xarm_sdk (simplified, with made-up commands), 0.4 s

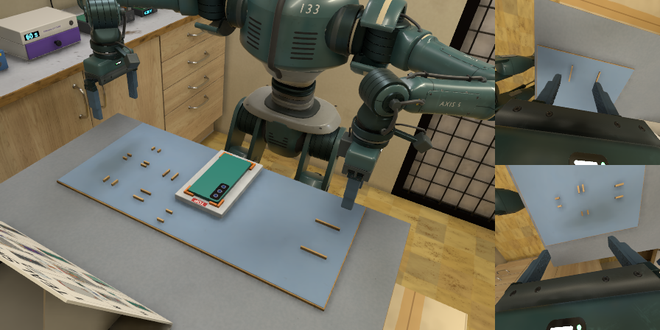R 385 -288 133, 0 0 -100, 100 0 0, 110. L 387 290 131, 0 1 -100, 100 1 0, 60. Base. Camera 996 342 616, -72 -33 -61, -46 88 8
right.set_servo_cartesian([385.2, -288.3, 133.4, -179.9, -0.3, 90.2])
right.set_gripper_position(847)
left.set_servo_cartesian([386.7, 290.0, 131.1, -180.0, -0.4, 90.4])
left.set_gripper_position(464)
base.move(0.0, 0.0, 0.0)

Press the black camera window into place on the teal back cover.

right.set_servo_cartesian([385.2, -289.7, 130.1, -179.9, -0.1, 90.1])
left.set_servo_cartesian([387.1, 290.1, 130.8, -180.0, -0.4, 90.4])
